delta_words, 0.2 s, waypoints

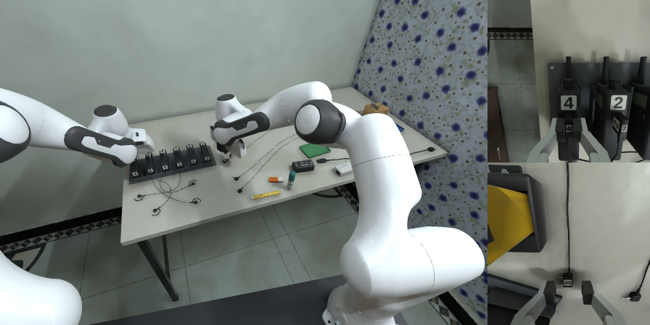R -70 719 828, 0 100 0, 70 0 -71, 30. L -474 681 753, -7 97 24, 95 -1 32, 8. Camera 760, 0 68 73, 100 0 0

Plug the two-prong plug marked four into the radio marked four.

R down 15 tipaway 0 L up 2 open 18
